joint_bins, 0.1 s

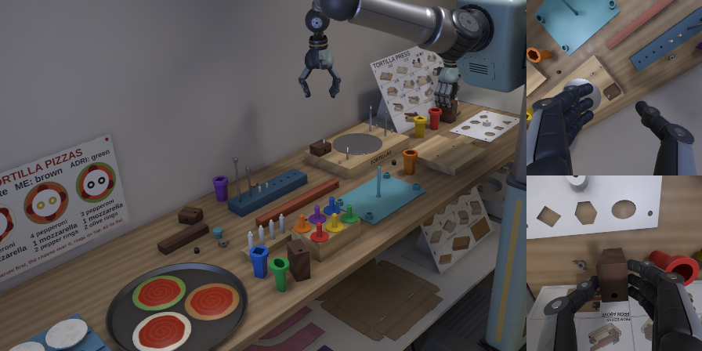R joints 95 61 -122 118 -63 -10 52, 410 -320 87, 0 1 -100, -2 100 1, 37, tips 0 -29 145, 23 26 147, 0 26 147, -23 26 147. L joints 133 57 -129 112 -80 20 9, 477 350 309, 0 -1 -100, 65 76 -1, 62, tips 0 41 144, 23 -39 146, 0 -39 147, -23 -39 147. Torso joints 869. Base. Camera -747 1620 949, 68 -56 -47, -66 -75 -8

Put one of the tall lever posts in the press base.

128 128 128 128 128 128 128 44 128 134 126 128 127 127 128 124 127 128 127 127 128 128 128 128 128 128 128 128 128 128 128 128 128 128 128 128 128 128 128 128 128 128 128 128
